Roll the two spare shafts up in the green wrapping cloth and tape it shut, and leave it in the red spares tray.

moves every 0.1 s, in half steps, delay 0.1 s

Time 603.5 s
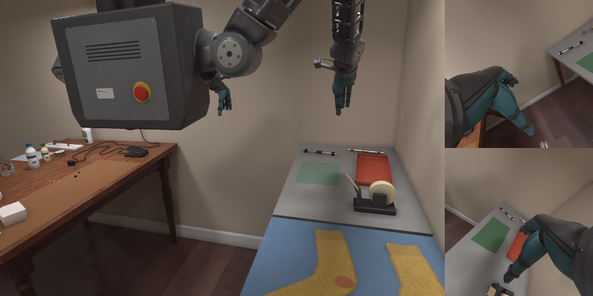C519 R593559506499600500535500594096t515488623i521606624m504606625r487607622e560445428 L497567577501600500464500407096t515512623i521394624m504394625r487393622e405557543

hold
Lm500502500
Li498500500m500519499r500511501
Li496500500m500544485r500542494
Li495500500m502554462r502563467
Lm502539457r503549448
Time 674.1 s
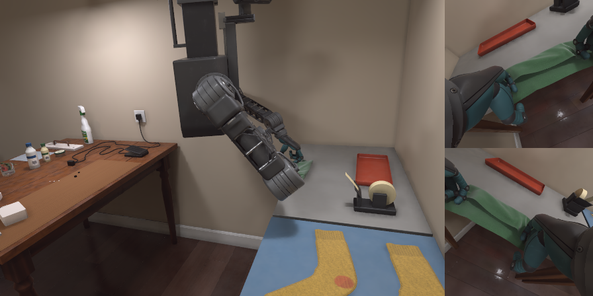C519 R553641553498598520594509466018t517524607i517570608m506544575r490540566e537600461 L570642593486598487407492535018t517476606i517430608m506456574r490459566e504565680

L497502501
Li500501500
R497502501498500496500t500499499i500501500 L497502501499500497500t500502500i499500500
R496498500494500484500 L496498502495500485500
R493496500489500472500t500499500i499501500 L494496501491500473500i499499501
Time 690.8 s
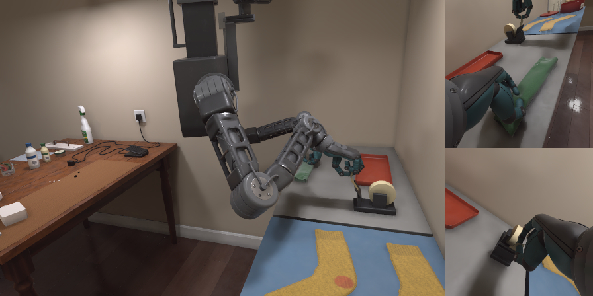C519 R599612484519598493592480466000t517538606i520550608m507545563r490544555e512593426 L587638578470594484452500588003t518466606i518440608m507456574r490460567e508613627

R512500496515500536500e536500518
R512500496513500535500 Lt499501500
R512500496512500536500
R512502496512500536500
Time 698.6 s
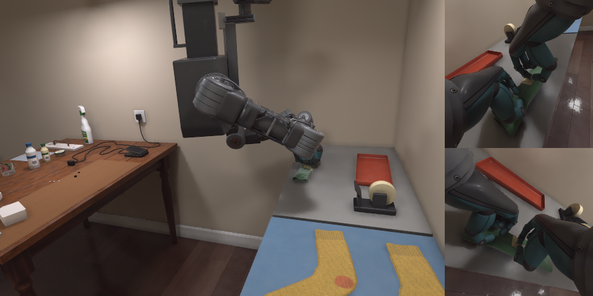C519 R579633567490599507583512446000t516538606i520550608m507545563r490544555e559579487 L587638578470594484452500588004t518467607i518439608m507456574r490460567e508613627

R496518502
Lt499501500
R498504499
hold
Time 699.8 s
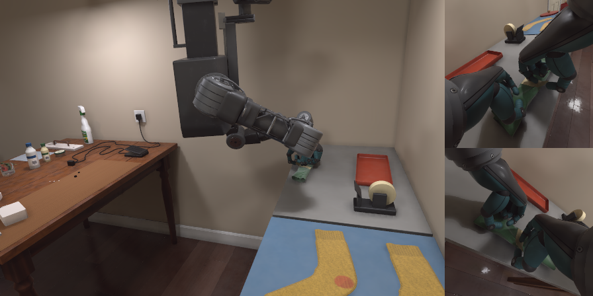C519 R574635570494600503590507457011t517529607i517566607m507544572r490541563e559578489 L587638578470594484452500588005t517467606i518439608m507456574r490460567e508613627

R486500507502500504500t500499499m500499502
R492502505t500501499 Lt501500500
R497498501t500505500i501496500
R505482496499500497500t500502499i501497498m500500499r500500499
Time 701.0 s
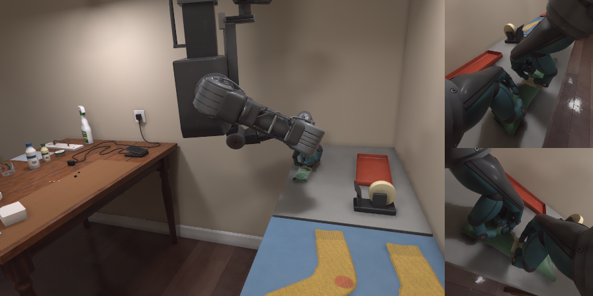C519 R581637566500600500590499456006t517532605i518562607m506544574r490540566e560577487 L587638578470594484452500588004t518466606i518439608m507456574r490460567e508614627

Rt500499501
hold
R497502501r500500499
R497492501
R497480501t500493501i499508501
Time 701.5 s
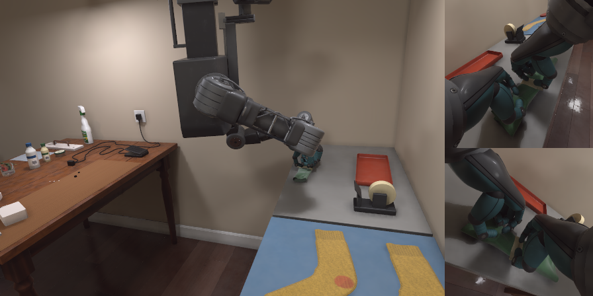C519 R581637567501600500590499456006t517531606i518562607m506544574r490540567e560577487 L587638578470594484452500588004t517467606i518439608m507456574r490460567e508614627

R501470503t498487501i497517500
R503468502t498488501i498514499
R502478501t498492500i499507499
R500488500
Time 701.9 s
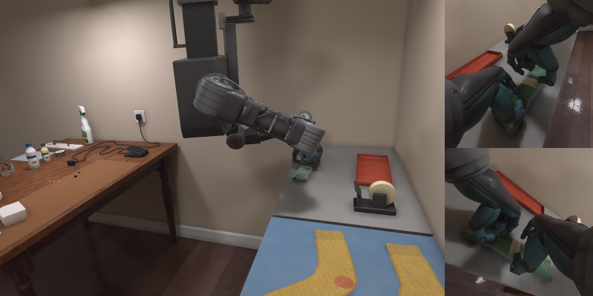C519 R581632567501600500590499456025t516520607i516577608m506544574r490540566e561576487 L587638578470594484452500588004t517467606i518439608m507456574r490460567e508614627

Rt500498499
hold
Rt501500500
hold
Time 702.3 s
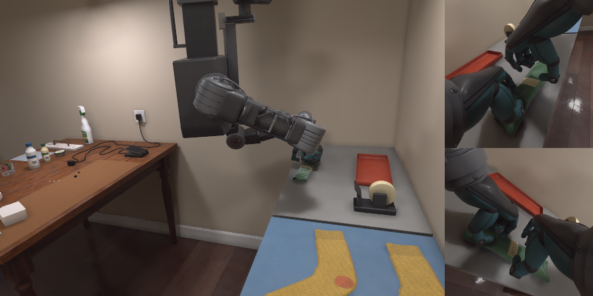C519 R581631567501600500590499456029t515516607i516578607m506544574r490540566e561575487 L587638578470594484452500588004t517467606i518439608m507456574r490460567e508614627

Lt500501501
hold
R503500499
R517504492
R530510483502500501500e506490483
R520516487
R502520497
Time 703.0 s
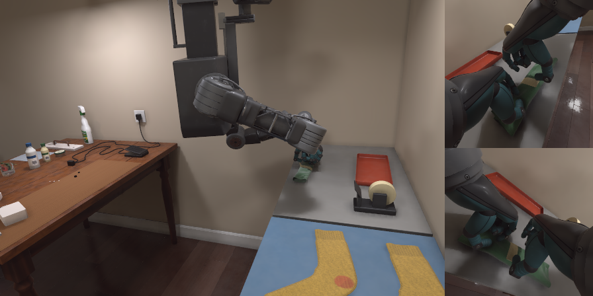C519 R584632565500600500590500456029t516517607i516578607m506544574r490540566e561574486 L587638578470594484452500588004t517467607i518439608m507456574r490460567e508614627

R487522506
R484520506
R483518504
R483516504
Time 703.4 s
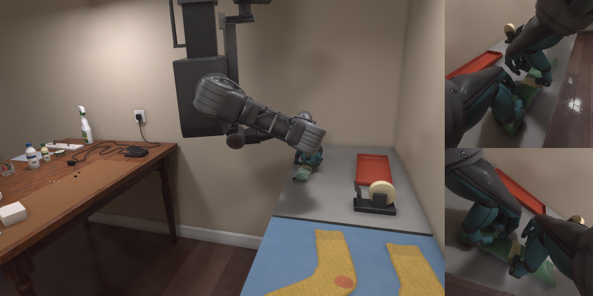C519 R583636566500600500590500456029t516517607i516578607m506544574r490540566e560576486 L587638578470594484452500588004t518467607i518439608m507456574r490460567e508613627

R485516502
R488518500
R494518498
R496516500
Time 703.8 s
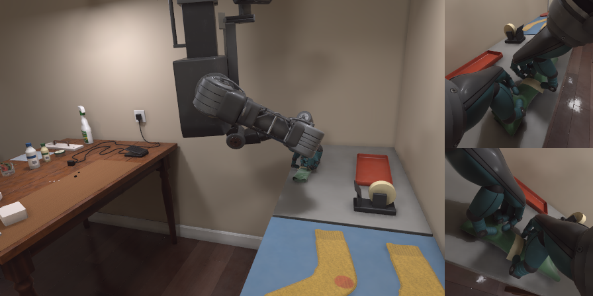C519 R580639566500600500590500456029t516517607i516578607m506544574r490540566e559578486 L587638578470594484452500588004t518467607i518439608m507456574r490460567e508613627

hold
hold
Lt500501500
Rm500499501 Lt500500499
Rt501506500i501495501 Lt500499500
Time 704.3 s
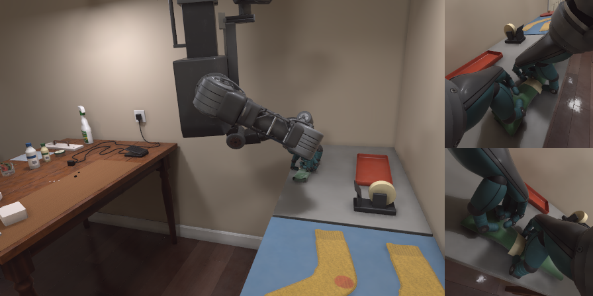C519 R580641566500600500590500456029t516517607i516577607m506544574r490540566e559579487 L587638578470594484452500588004t518467606i518439608m507456574r490460567e508613627

R498502499 Lt500500501
R498504499i500495500 Lt500500501
R498504499i500495500
Ri501495500 Li500501500
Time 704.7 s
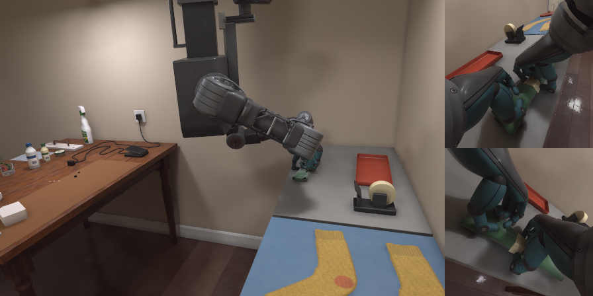C519 R580641566500600500590500456021t517522607i516573608m506543574r490540566e559579487 L587638578470594484452500588004t518467607i518439608m507456574r490460567e508613627

R497502501t500501499i501495500m500501500
Rt499497499i500495500
Ri500495500 Lt500500499
Ri500495500
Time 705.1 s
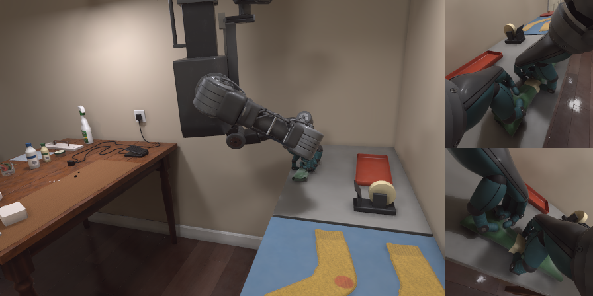C519 R580641566500600500590500456020t517521606i517569608m506544574r490540566e559579487 L587638578470594484452500588004t518467607i518440608m507456574r490460567e508613627

Ri501495500
Ri501495500 Li499500500
Rt500502500i500497499 Lt499500500
Rt501507499i501494497m500500498r500500498
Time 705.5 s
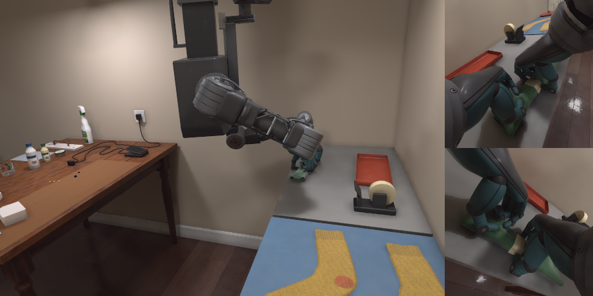C519 R580641566500600500590500456021t516519606i518566608m506544574r490540566e559579487 L587638578470594484452500588004t518467606i518440608m507456574r490460567e508613627

Rt501511498i502490495m500500497r500500497
Rt500512497i502488495m500500497r500500497
Rt500511497i502487495m500500497r500500497
Rm500500497r500500497
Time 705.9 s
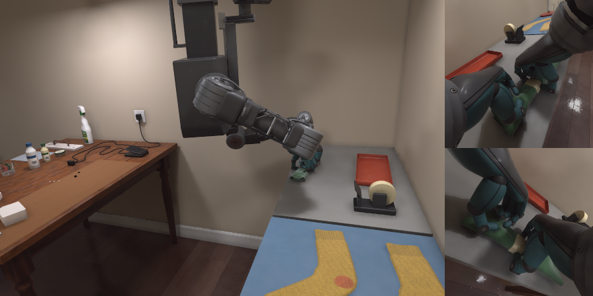C519 R580641566500600500590500456018t517522607i517567608m506544571r490540563e559579487 L587638578470594484452500588004t517467606i518440608m507456574r490460567e508613627

Rm500500497r500500497
Rm500500497r500501497 Li500499501
Rt501511496m500500497r500501497
Rm500500497
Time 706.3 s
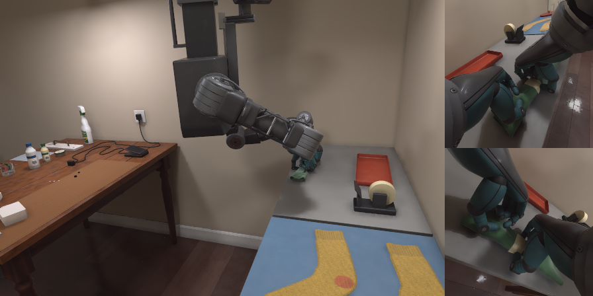C519 R580641566500600500590500456018t517522607i517567608m506544567r490541558e559579487 L587638578470594484452500588004t517467606i518439608m507456574r490460567e508613627

R501502498m500500497r500501498
Rm500501498 Lt500499500i499500500
Ri502486495m500501498r500501499
Rr500501499
Li500500499
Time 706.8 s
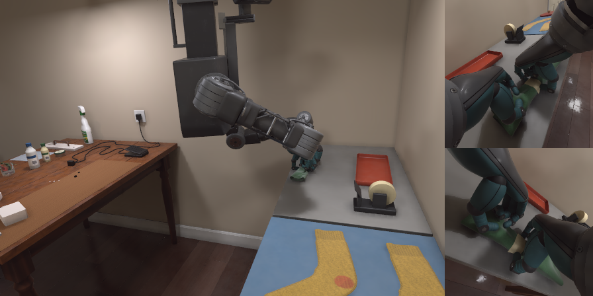C519 R580641566500600500590500456018t517523607i517567608m506545563r490543556e559579487 L587638578470594484452500588004t517466606i518439608m507456574r490460567e508613627

hold
L499496502t500506500i499494499
L496474507t498516501i497484499
R500500500 L489452517501498498500i498486500
R500494500 L478452543503494495500t499508501i499493500
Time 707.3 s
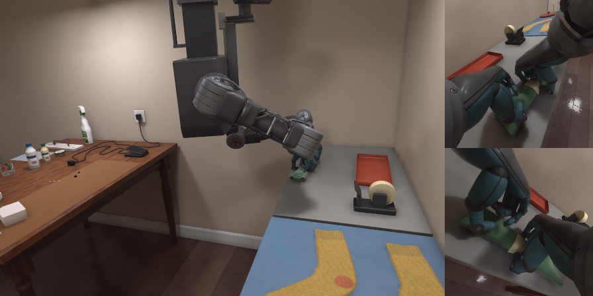C519 R580641566500600500590500456018t517523607i517567608m506545562r490543555e559579487 L586635579470594484452500588020t516477606i517428607m507456574r490460567e508613628

R500486500 L462466566503492495500t500502500
R500468500 L457472579503492495500i500501500e444494535
R504452500 L462474582504492493500e446492532
R518444495t500512495 L480472580506490490500e456488531
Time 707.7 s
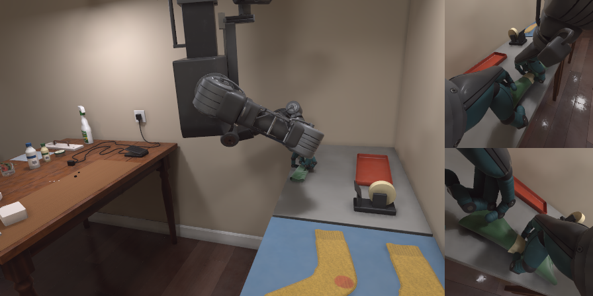C519 R579638566500600500590500456018t517522608i517567608m506545562r490543555e559578486 L580628591474595485448500585026t516481607i516425607m507456574r490460567e499612635

R530446491 L498470582510486488500e471486531
R555454485501500503500 L512468581511484486500e483486527
R577468483501500506500i503486494 L520470577512484484500e490488522
R593484484503500507500 L516480549
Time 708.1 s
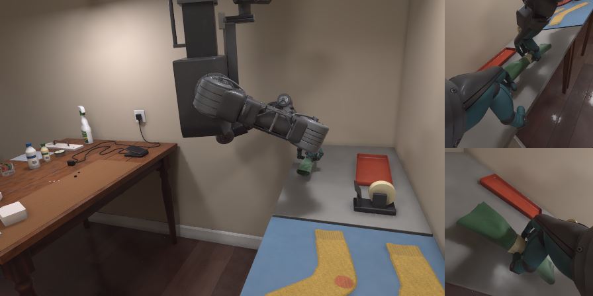C519 R588627563499600501590501457018t517522608i517567608m506545562r490543555e562573484 L579621610486598489439500579025t516481607i516425607m507456574r490460567e492610641

R600496485504498509500
R605498484504498509500e509478496
R605498484505498508500e510478506
R604498486505498508500e507480514
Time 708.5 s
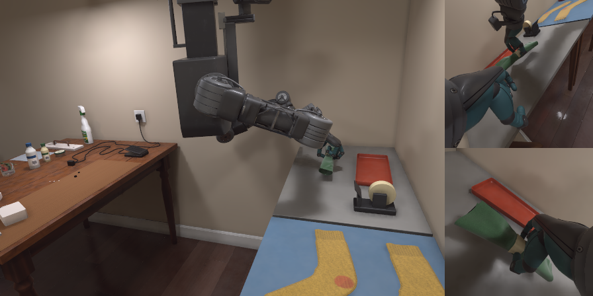C519 R609626560492600503590508457018t517522608i518567608m506545562r490543555e564569482 L581620614489599491437500577025t516481607i516425607m507456574r490460567e492609643

R604498486505498508500e507482523
R606498487505498508500e505480534
R603500487505498508500e503480547
R593500488506498506500e501482555
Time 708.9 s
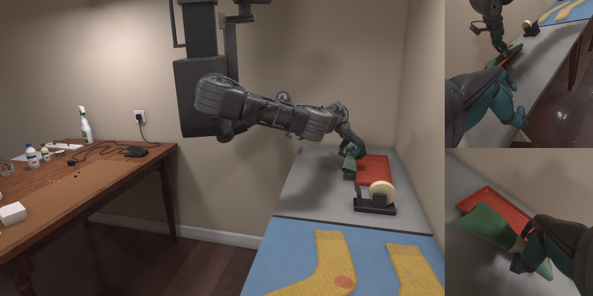C519 R631626557485599505590516459018t517522608i518567608m506545562r490543555e566565487 L581620614489599491437500577025t516481607i516425607m507456574r490460567e492609643

R582502491506500506500e495480568
R562510492504500505500
R540524497
R519532500
